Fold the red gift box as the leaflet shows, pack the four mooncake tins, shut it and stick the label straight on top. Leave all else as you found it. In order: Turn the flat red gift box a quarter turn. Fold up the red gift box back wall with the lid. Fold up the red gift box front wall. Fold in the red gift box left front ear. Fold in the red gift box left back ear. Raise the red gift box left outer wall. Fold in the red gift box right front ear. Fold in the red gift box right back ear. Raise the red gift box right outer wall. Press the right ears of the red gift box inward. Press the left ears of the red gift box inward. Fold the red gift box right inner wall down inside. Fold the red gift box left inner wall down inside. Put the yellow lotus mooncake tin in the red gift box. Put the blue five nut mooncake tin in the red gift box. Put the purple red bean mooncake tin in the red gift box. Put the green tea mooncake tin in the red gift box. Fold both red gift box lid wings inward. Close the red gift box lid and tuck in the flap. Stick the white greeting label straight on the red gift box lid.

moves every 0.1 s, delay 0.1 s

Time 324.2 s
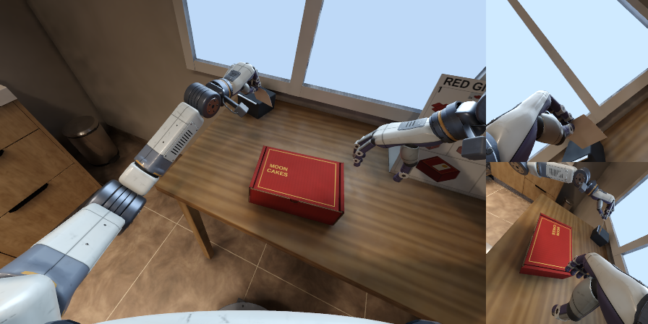C550 R580596323509599492425512565069t515505625i521589625m504589625r487589622l473590609e641572251 L513589400545566560460575447000t516460624i522450626m504448625r488454621l473451609e432609302 E500550

L524498447499492501500e510518484
L525499447499492501500e505510491
L526499447498492501500e504505496
L526499447498492501500e513506495
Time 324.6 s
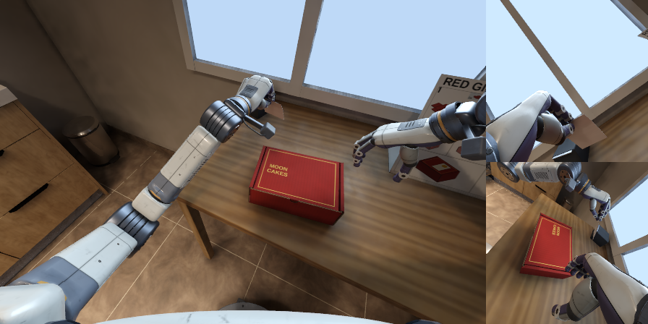C550 R580596323509599492425512565069t515505625i521589625m504589625r487589622l473590609e641572251 L524589378537568563466573441000t516460624i522450626m504448625r488454621l473451609e438618295 E500550

L526499447498493501500
L526499446498493501500
L525499447498492501500e535511486
L526499446498492501500e528499499
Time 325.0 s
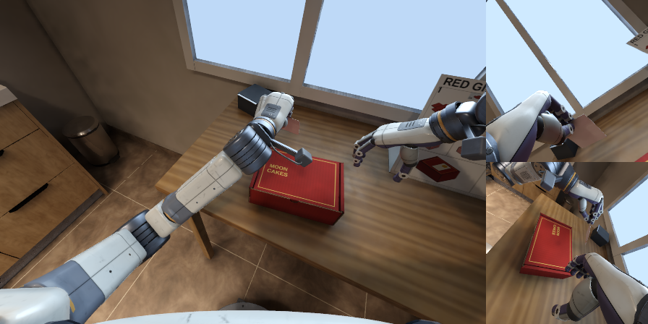C550 R580596323509599492425512565069t515505625i521589625m504589625r487589622l473590609e641572251 L532589360531570565471572436000t516460624i522450626m504448625r488454621l473451609e446622291 E500550

L526499447499492502500e522487513
L526499447499493502500e523479520
L522499454498494501500e524479519
L513500473t503486495e516486512
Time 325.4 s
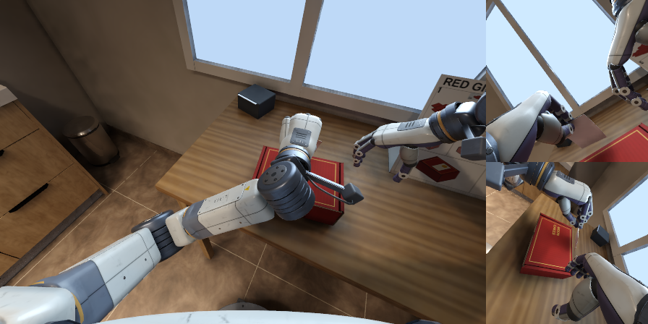C550 R580596323509599492425512565069t515505625i521589625m504589625r487589622l473590609e641572251 L542588339523571567477571433000t516460624i522450626m504448625r488454621l473451609e456619293 E500550

L504501491499498501500
hold
L499500501
L500500500
